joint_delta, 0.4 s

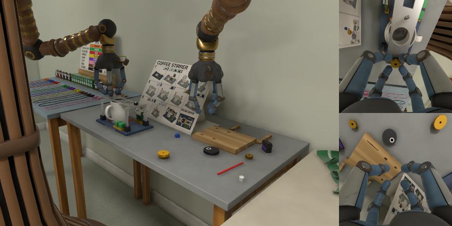R joints 73 76 -119 117 64 -72 -39, 514 -367 146, 0 0 -100, 0 100 0, 48, tips 0 -34 179, 33 0 179, 0 33 179, -33 0 179. L joints 71 36 -116 130 34 -109 119, 401 110 144, -1 -1 -100, -56 -83 1, 32, tips 0 26 179, 26 0 179, 0 -26 179, -26 0 179. Torso joints 523. Base. Camera -281 -1000 452, 66 68 -31, 72 -69 1

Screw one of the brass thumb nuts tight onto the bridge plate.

R499500501500501499501501t500500500i501500500m500500500r500500500 L545449491501452468654500t500499499i500500500m500500500r500500500 B500500500
